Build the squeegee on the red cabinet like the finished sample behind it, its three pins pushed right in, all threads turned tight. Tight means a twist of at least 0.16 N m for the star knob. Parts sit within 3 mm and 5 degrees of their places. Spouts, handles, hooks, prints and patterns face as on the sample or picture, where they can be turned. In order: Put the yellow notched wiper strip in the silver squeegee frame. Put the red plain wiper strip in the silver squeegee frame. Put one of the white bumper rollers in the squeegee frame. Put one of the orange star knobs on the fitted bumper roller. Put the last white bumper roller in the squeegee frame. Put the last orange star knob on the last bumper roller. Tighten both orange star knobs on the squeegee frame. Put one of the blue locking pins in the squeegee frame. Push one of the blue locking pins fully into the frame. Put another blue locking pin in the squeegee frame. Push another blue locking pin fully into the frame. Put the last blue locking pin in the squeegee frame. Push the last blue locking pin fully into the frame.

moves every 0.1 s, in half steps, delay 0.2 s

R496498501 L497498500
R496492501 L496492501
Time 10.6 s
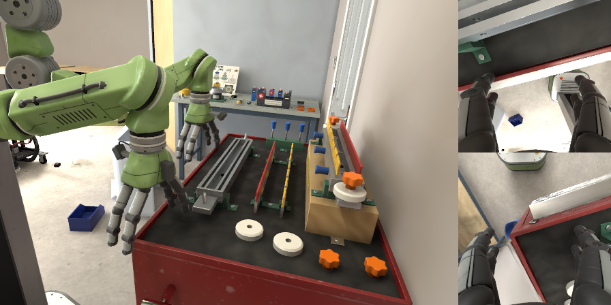C522 R469584363500600500552500586126t518426647i518574647m482574647r482426647e392533364 L481583460500600500449500414126t518574647i518426647m482426647r482574647e408547453

R496478501e503480500 L496478501e503482500
R496460498e502464499 L497460500e503464500
R496448498e502452499 L497448500e504452499
R496448498e503450500 L496446498e504452499
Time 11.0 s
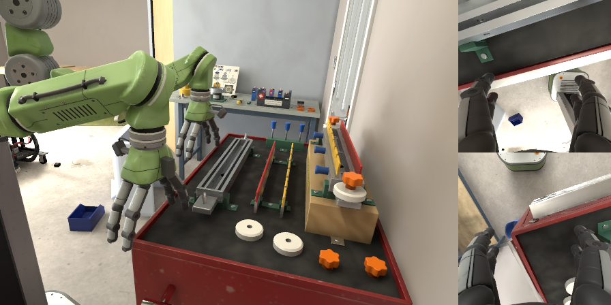C522 R469579363500600500551500586126t518426647i518574647m482574647r482426647e393529364 L481579460500600500449500414126t518574647i518426647m482426647r482574647e408543453

R496452501e503450500 L496450498e503454500
R496460501e500454500 L497460500e503460500
R497472500e500462500 L497472500e502470499
hold
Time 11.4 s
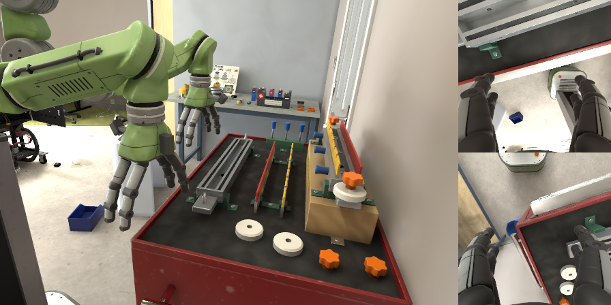C522 R469571363500600500551500586126t518426647i518574647m482574647r482426647e393522364 L481570460500600500449500414126t518574647i518426647m482426647r482574647e408535453

hold
hold
hold
hold
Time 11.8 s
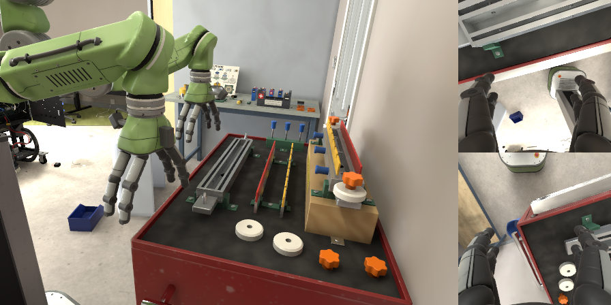C522 R469569363500600500551500586126t518426647i518574647m482574647r482426647e393517364 L481568460500600500449500414126t518574647i518426647m482426647r482574647e408532453

R494498499500496500500t500505500i500495500m500495500r500505500 L496498501500516500500t500495500i500505500m500505500r500495500
R494498499500490500500t500510500i500490500m500490500r500510500 L497498500500538500500t500489500i500511500m500511500r500489500
R496496501500482500500t500511500i500489500m500489500r500511500 L497498500500570500500t500488500i500512500m500512500r500488500
R496494501500474500500t500510500i500489500m500489500r500511500 L497496500500598500500t500490500i500511500m500511500r500489500
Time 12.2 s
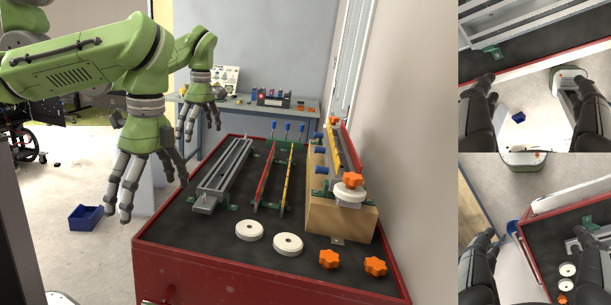C522 R469569363500600500550500587126t518429647i518571647m482571647r482429647e393518364 L481568460500600500442500418126t518571647i518429647m482429647r482571647e408531453

R496494501500466500500t500507500i500489500m500489500r500511500 L496498498500612500500t500493500i500511500m500511500r500489500
R494496499500462500500t500506500i500489500m500489500r500511500 L496498498499616498500t500495500i500511500m500511500r500489500
R494496499502460499500t500505500i500489500m500489500r500511500 L496498498499618498500t500495500i500511500m500511500r500489500
R494494499502458499500t500506500i500489500m500489500r500511500e500500497 L496498501500618500500t500494500i500511500m500511500r500489500e496472501
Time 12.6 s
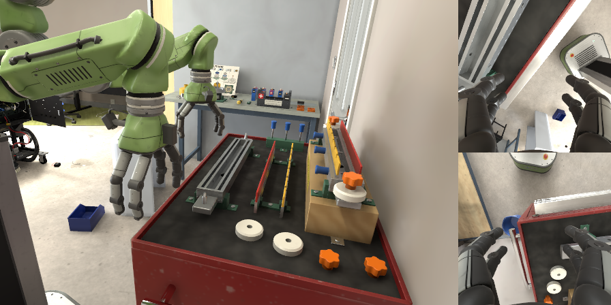C522 R469568363499600500532500595099t518442647i518556647m482556647r482444647e392517364 L481568460500600500404500474098t518558647i518444647m482444647r482556647e407529453

R496494501500458500500t500507500i500489500m500489500r500511500 L497498500500616500500t500493500i500511500m500511500r500489500
R496496501499460498500t500508500i500489500m500489500r500511500 L497498500500616500500t500492500i500511500m500511500r500489500
R496496501499460498500t500509500i500496500m500496500r500504500 L497498500500616500500t500491500i500512500m500512500r500488500
R494496499500460500500t500509500i500495500m500495500r500505500 L497496500500616500500t500491500i500512500m500512500r500488500
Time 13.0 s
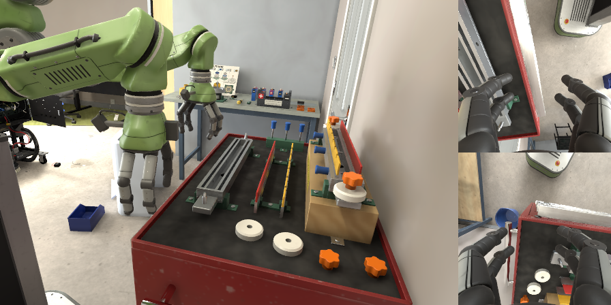C522 R469567363500600500502500600078t518449647i518543647m482543647r482457647e392517364 L481568460500600500416500554078t518551647i518457647m482457647r482543647e406524453

R494494499500458500500t500509500i500496500m500496500r500504500 L497496500500618500500t500491500i500512500m500512500r500488500
R494496499500458500500t500504500i500498500m500498500r500502500 L496498498500618500500t500491500i500512500m500512500r500488500
R496496501500460500500t500507498i500485497m500485497r500515497 L496498498500616500500t500488500i500513500m500513500r500487500e500496500
R496494501500460500500t500502500i500499500m500499500r500501500 L497498500499618498500t500488500i500513500m500513500r500487500
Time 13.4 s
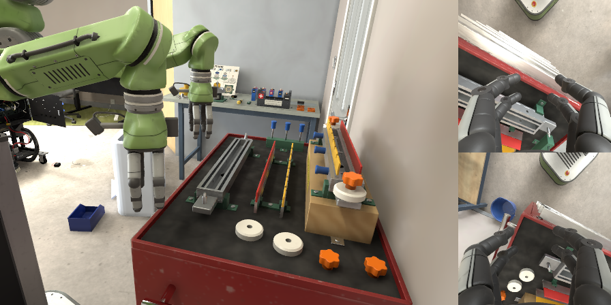C522 R468567363500600500473500596061t518460647i518537647m482537647r482463647e392517364 L481568460500600500483500599053t518539647i518470647m482470647r482530647e405520453

R494496499500460500500t500508499i500491498m500491498r500509498 L497498500499616498500t500487500i500506500m500506500r500494500e503502500
R496494501500460500500t500500501i500506501m500506501r500494501 L496498501500616500500t500487500i500505500m500505500r500495500e503504500
R494496499500460500500 L497496500502618499500t500496499i500503499m500503499r500497499
R496496501500460500500 L497498500502612499500t500492496i500515494m500515494r500485494e503500500
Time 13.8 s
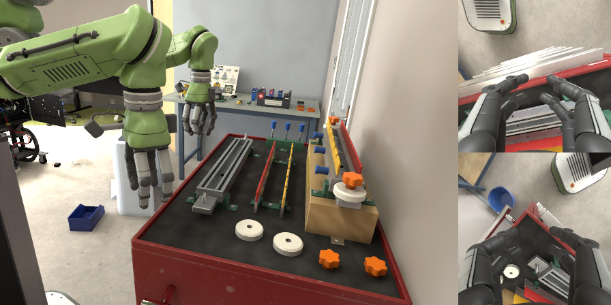C522 R468566363500600500447500585048t518466646i518530646m482530646r482470646e392516364 L481568460500600500561500579026t518524647i518483647m482483647r482517647e405519453

R494496499500460500500t500499500e499488498 L496498498500588500500t500497500i500501500m500501500r500499500e502506499
R494494499502458499500 L496498498500558500500t500495499i500506498m500506498r500494498
R496494501502458499500 L501494492500532500500t500488496i500515493m500515493r500485493
R494498499500460500500 L505494479500518500500t500500501i500496502m500496502r500504502
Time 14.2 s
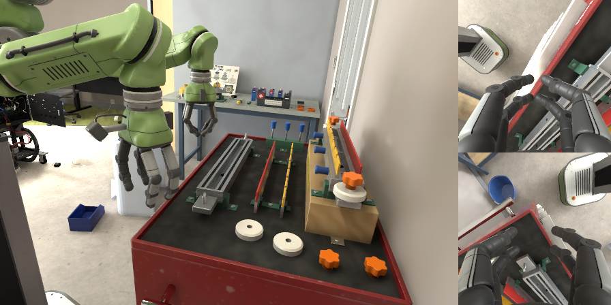C522 R468566364500600500425500566055t518464647i518536647m482536647r482464647e391515364 L481568460500600500598500521011t518517645i518490645m482490645r482510645e405520453

R497494500499460498500 L518486460500516500500t500502502m500492503r500508503
R494496499500460500500 L527482441500522500500i500488504
R494498499500460500500 L535478426499528498500
R496496498500460500500 L539476418499532498500i500498500
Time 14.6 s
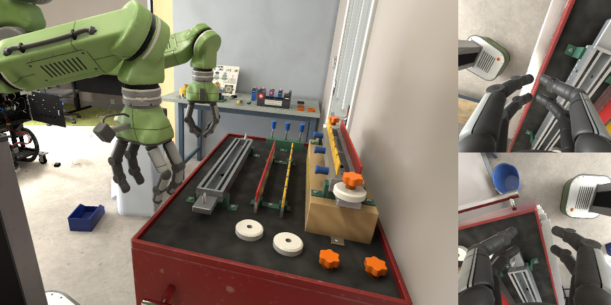C522 R468565364500600500409500541056t518464647i518536647m482536647r482464647e391514364 L484567455500600500600500506010t518515646i518489646m482488646r482512646e407518452

R496494501500458500500 L536478420499532498500
R496494501500460500500 L530480432499528498500
R494496502500464500500 L520484452499520498500
R494496502500468500500 L511488470500512500500
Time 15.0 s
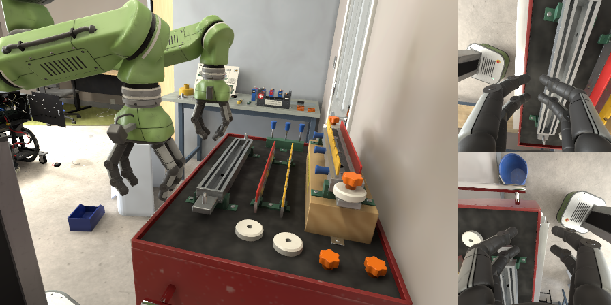C522 R468565364500600500401500513056t518464647i518536647m482536647r482464647e391513364 L492563439500600500599500484014t518515646i518485646m482486646r482514646e415514446

R496496501500476500500 L502494486
R494498499500486500500
L497496500
R496498498 L497496500
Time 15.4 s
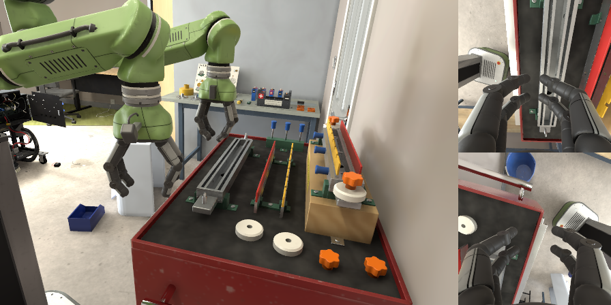C522 R467564364500600500400500492056t518464647i518536647m482536647r482464647e390512365 L495561433499600500597501476014t518515646i518485646m482485646r482514646e419512443

hold
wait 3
R494496499
R493496500 L493496500
R493496500
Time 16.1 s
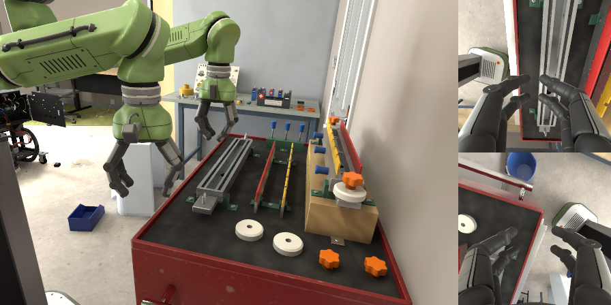C522 R467564364500600500400500491056t518464647i518536647m482536647r482464647e390512365 L495561433500600500597500476014t518515646i518485646m482485646r482514646e419512443

hold
hold
hold
R496498498 L498498497
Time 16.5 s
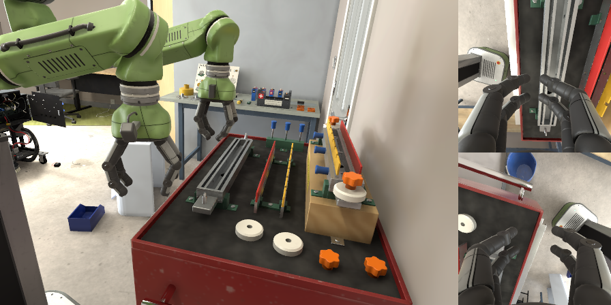C522 R467564364500600500400500491056t518464647i518536647m482536647r482464647e390512365 L494561433500600500597500476014t518515646i518485646m482485646r482514646e419512443

R494498495 L495498493 B500501501
R490498490 L495498489499502498500 B501501503
R487498485500502500500 L492498486 B501502506
R484500482 L492498481500504500500 B502503507
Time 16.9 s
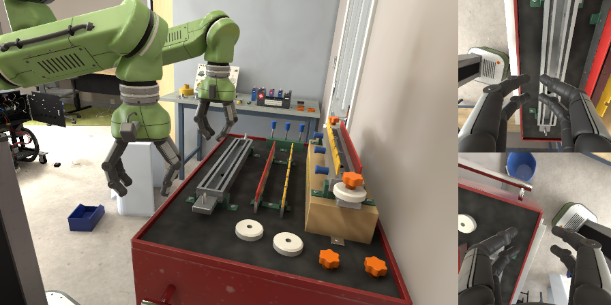C522 R467564364500600500400500491056t518464647i518536647m482536647r482464647e390512365 L494561433500600500597500476014t518515646i518485646m482485646r482514646e419512444

R482500478500504500500 L491498474 B502504509
R480498475500504500500 L491498470500504500500 B502505510
R478498469500506500500 L489500464500506500500 B502506513
R473498465500506500500 L486498460500506500500 B503507514
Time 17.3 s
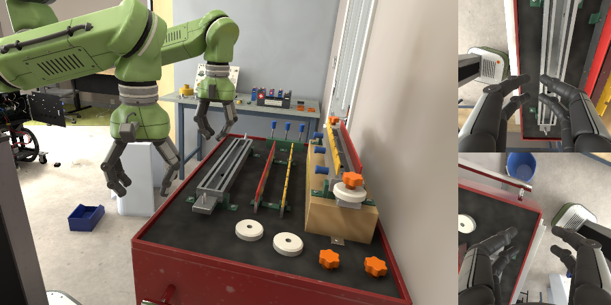C522 R467564364500600500400500491056t518464647i518536647m482536647r482464647e390514365 L494561433500600500597500476014t518515646i518485646m482485646r482514646e419512444

R470498462500506500500 L486498456500506500500 B504507516
R470498458500506500500 L485498452500506500500 B504507517
R467500454500508500500 L484498447500508500500 B504508518
R465500451500508500500 L484498443500508500500 B504509519
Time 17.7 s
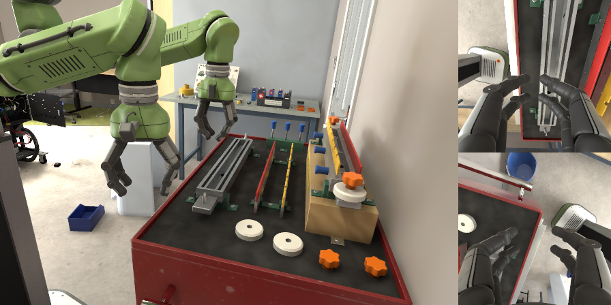C522 R467564364500600500400500491056t518464647i518536647m482536647r482464647e390516366 L494561433500600500597500476014t518515646i518485646m482485646r482514646e419512446

R462498451500508500500 L483498441499508498500 B504509520
R460498447500508500500 L483498441499508498500 B504509522
R459498446500510500500 L480498438500510500500 B505510523
R458498444498510501500 L480496434500510500500 B505511524
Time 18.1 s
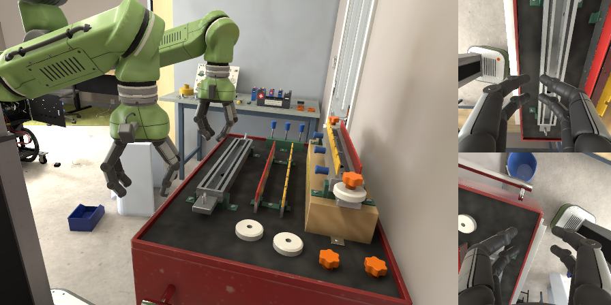C522 R467564363501600500400501491056t518464647i518536647m482536647r482464647e391519367 L494561432500600500597500476014t518515646i518485646m482485646r482514646e420513449

R458500441498510501500 L481498432500510500500 B505511524
R457500440498510501500 L482500430500510500500 B505511525
R456500438500510500500 L479498429498510501500 B506511525
R456498438501510502500 L479498429497510500500 B506512526
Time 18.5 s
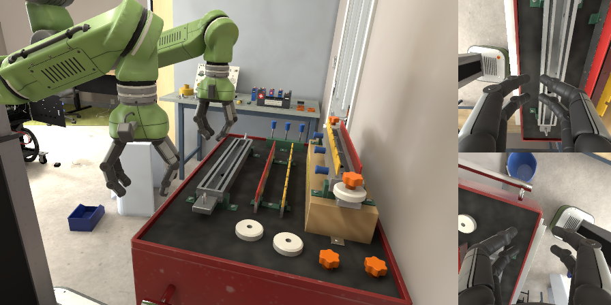C522 R466564363501600500400501492056t518464647i518536647m482536647r482464647e391522369 L494561433500600501597500476014t518515646i518485646m482485646r482514646e421513453

R456500438501510502500 L480498428499510498500 B505512526
R456498438498510501500 L480498428500510500500 B505512526
R455498441498510501500 L479498429500510500500 B505511525
R455498441498510501500 L479498429500510500500 B505511525
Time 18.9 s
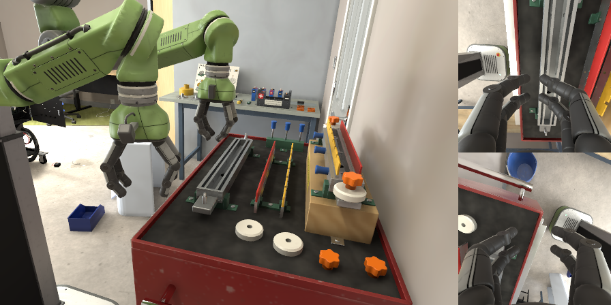C522 R467564363501600501400501491056t518464647i518536647m482536647r482464647e392523371 L494561432500600500597500476014t518515646i518485646m482485646r482514646e422513456

R455500441500510500500 L480498431499510498500 B505511525
R456500443500510500500 L480498431497510500500 B505511525
R459500443500510500500 L480498434498510501500 B505511524
R462498446498510501500 L482498437500510500500 B505511523
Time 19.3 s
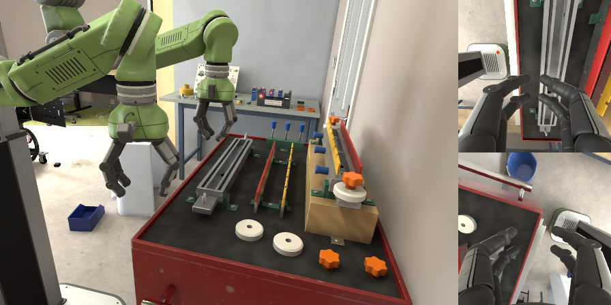C522 R466564363501600500400501491056t518464647i518536647m482536647r482464647e393524375 L494561432500600501597500476014t518515646i518485646m482485646r482514646e423513459

R461498449498508501500 L483500441500510500500 B505510522
R463498452498508501500 L485498444499508498500 B505509522
R465500451500508500500 L483498446500508500500 B504509521
R467500454500508500500 L484498447500508500500 B504509519
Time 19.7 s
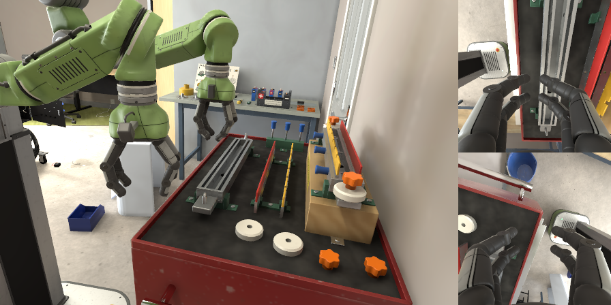C522 R466564363501600500400501491056t518464647i518536647m482536647r482464647e394525379 L494561433500600501597500476014t518515646i518485646m482485646r482514646e424513462

R468498459500506500500 L485498452498506501500 B504508517
R472498464498506501500 L487498458497506500500 B504507516
R474500467498506501500 L489498461499506498500 B503506515
R479498471498506501500 L490500465500506500500 B503506513
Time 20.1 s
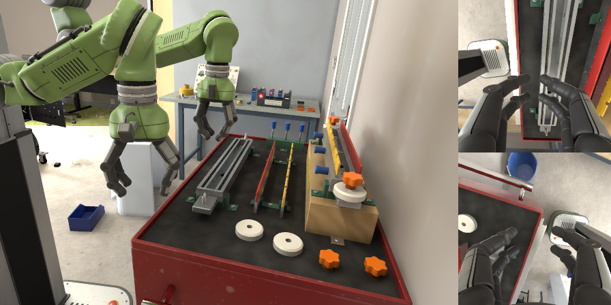C522 R467564363501600500400501491056t518464647i518536647m482536647r482464647e395525383 L494561433500600500597500476014t518515646i518485646m482485646r482514646e426512465

R479498474 L491498470500504500500 B502505511
R482498478500504500500 L490500475 B502504509
R486498483 L493498480499502498500 B501503508
R489498488500502500500 L494496485 B501503506
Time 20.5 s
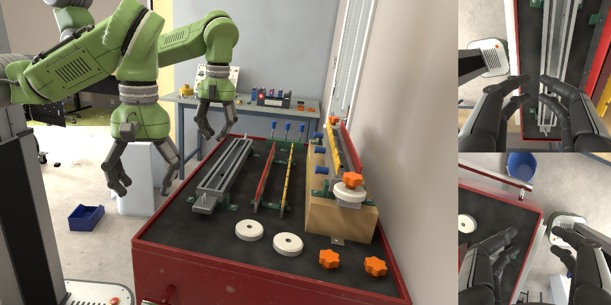C522 R467564363500600500400500491056t518464647i518536647m482536647r482464647e396525385 L494561433500600501597500476014t518515646i518485646m482485646r482514646e426512466

R491500491 L495498489500502500500 B501502504
hold
hold
R498498501
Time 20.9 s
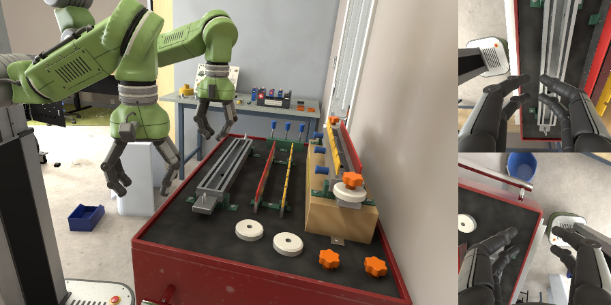C522 R467564363500600500400500491056t518464647i518536647m482536647r482464647e396525386 L494561433500600500597500476014t518515646i518485646m482485646r482514646e426512467

hold
hold
hold
hold
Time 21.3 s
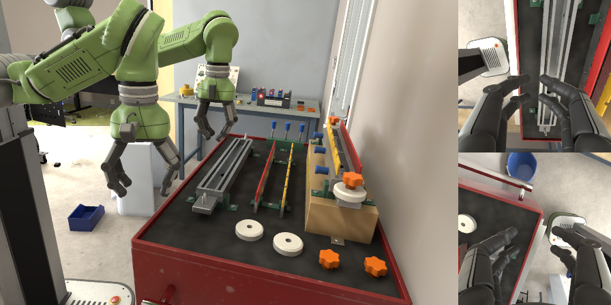C522 R467564363500600500400500491056t518464647i518536647m482536647r482464647e396525386 L494561433500600500597500476014t518515646i518485646m482485646r482514646e426512467

hold
B503499500
B511498500
B522496501
B534493502
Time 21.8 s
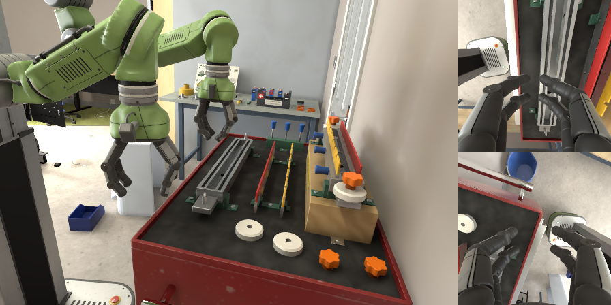C522 R467564363500600500400500491056t518464647i518536647m482536647r482464647e397525386 L494561433500600500597500476014t518515646i518485646m482485646r482514646e427512467

B542491502
B548490502
B549490502
B546490502
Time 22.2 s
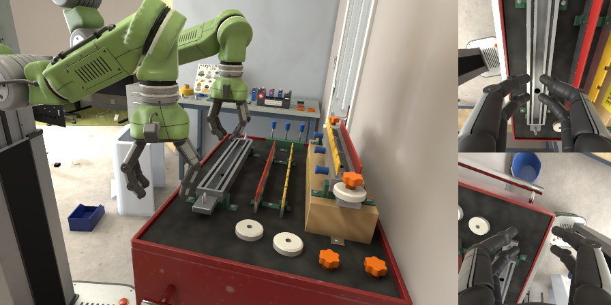C522 R478563361501600500400501490056t518464647i518536647m482536647r482464647e409525383 L506560431501600500597499477014t518515646i518485646m482485646r482514646e439512464

B539492502
B531494501
B520496501
hold
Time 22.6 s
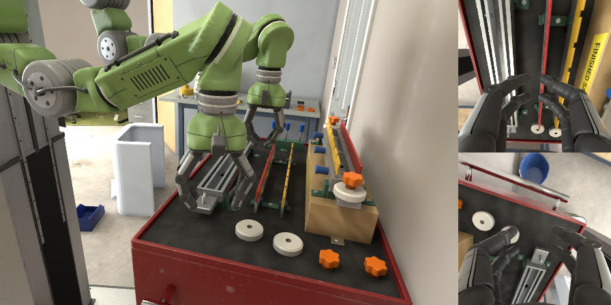C522 R500565357500600500401500490056t518464647i518536647m482536647r482464647e428525379 L527562426500600501597500477014t518515646i518485646m482485646r482514646e457512460

hold
hold
hold
hold
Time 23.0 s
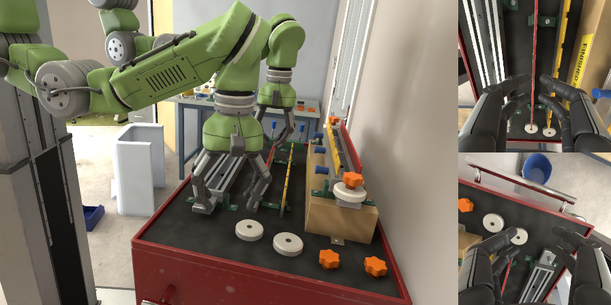C522 R504564356500600500401500490056t518464647i518536647m482536647r482464647e433525378 L531561426500600500597500477014t518515646i518485646m482485646r482514646e462512459

hold
L509506499
R498498501 L510508497
L517514493
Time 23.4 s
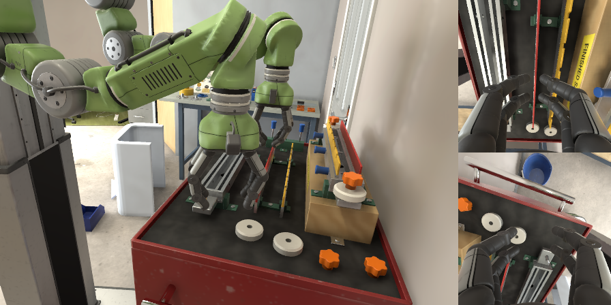C522 R503564356500600500401500489056t518464647i518536647m482536647r482464647e433525378 L530561426500600500597500477014t518515646i518485646m482485646r482514646e462512459

L526522491499502498500
L533526488
L535528487500502500500
L529522489500502500500
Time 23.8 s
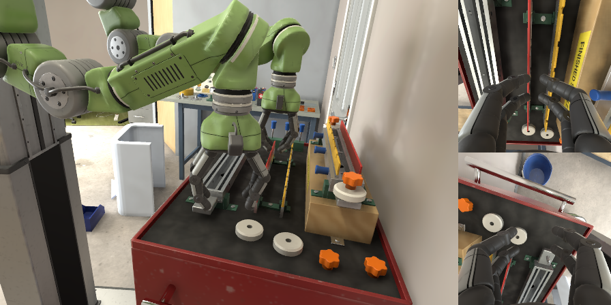C522 R504564356500600500401500490056t518464647i518536647m482536647r482464647e433525378 L535564424500600500597500477014t518515646i518485646m482485646r482515646e466512458

L518514494
hold
hold
L495498503
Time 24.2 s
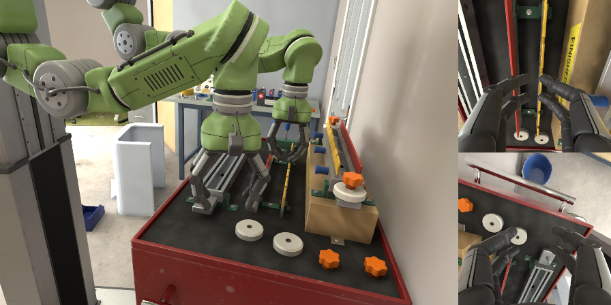C522 R504564356500600500401500489056t518464647i518536647m482536647r482464647e433525378 L541569421499600501597501476014t518515646i518485646m482485646r482515646e472510455

L497498502
hold
hold
hold
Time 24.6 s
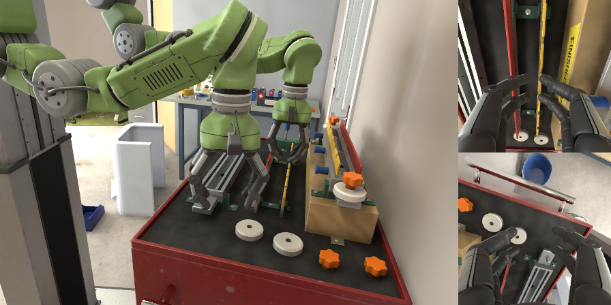C522 R503564356500600500401500490056t518464647i518536647m482536647r482464647e433525378 L541569422500600500597500476014t518515646i518485646m482485646r482515646e472510455

hold
hold
hold
L496498505
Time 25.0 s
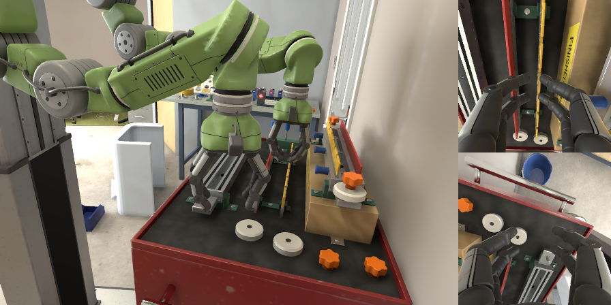C522 R504564356500600500401500489056t518464647i518536647m482536647r482464647e433525378 L541569421500600500597500476014t518515646i518485646m482485646r482515646e472510455

hold
L496498505
hold
hold
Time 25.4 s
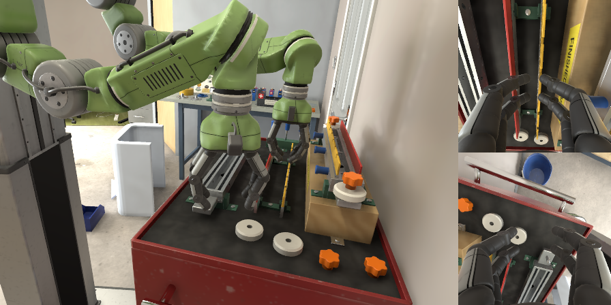C522 R504564356500600500401500489056t518464647i518536647m482536647r482464647e433525378 L541569422500600500597500476014t518515646i518485646m482485646r482515646e471510455

L502504503
L507508503497502500500
L508518501
L507524503
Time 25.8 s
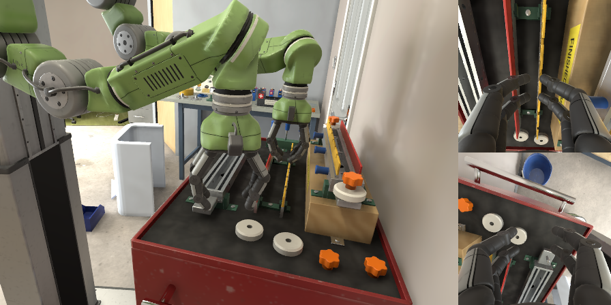C522 R504564356500600500401500489056t518464647i518536647m482536647r482464647e433525378 L541570422500600500597500476014t518515646i518485646m482485646r482515646e471510455

L504522502
L500514503t500497500i500502500m500502500r500498500
L497506502t500495500i500504500m500505500r500495500
L497502502i500504500
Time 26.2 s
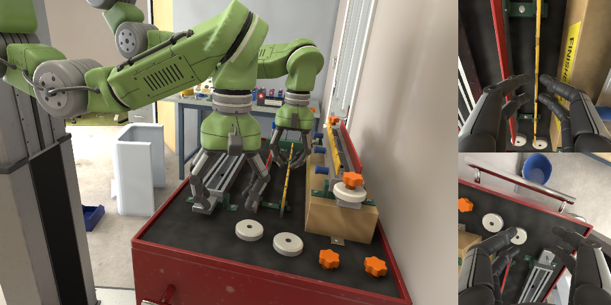C522 R504564356500600500401500489056t518464647i518536647m482536647r482464647e433525378 L543574422500600499597500475014t518515646i518485646m482485646r482515646e473511455

Lt500495500i500505500m500505500r500495500
L497502502t500495500i500505500m500505500r500495500
Lt500495500i500505500m500505500r500495500
Lt500499500i500501500m500501500r500499500
